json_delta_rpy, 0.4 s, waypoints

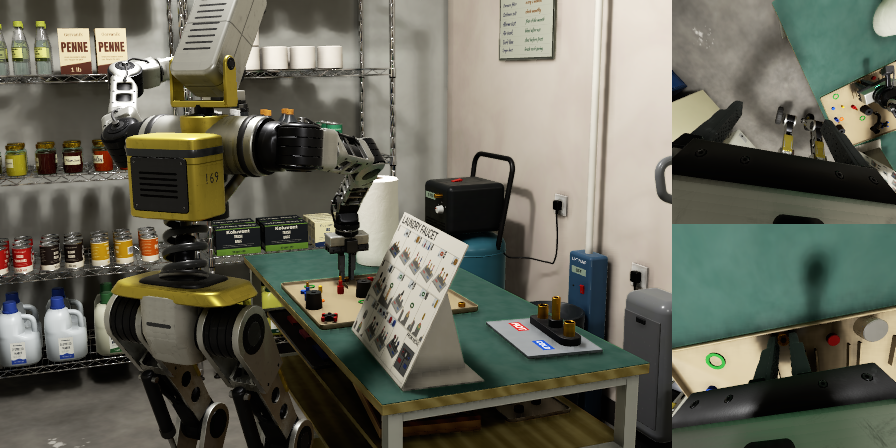R 561 -79 22, 5 5 -100, 71 -71 0, 16. L 511 264 409, 0 0 -100, 2 -100 0, 110. Base. Camera -1357 -988 581, 88 43 -19, 44 -90 -2

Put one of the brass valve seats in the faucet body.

{"right": {"position": {"x": 0.1, "y": -1.0, "z": 10.5}, "rotation": {"roll": 0.0, "pitch": 0.0, "yaw": -0.1}, "grip": 0.00}, "left": {"position": {"x": 0.0, "y": -0.1, "z": 0.0}}, "base": {"forward": 0.1, "left": 0.0, "turn_left": 0.0}}
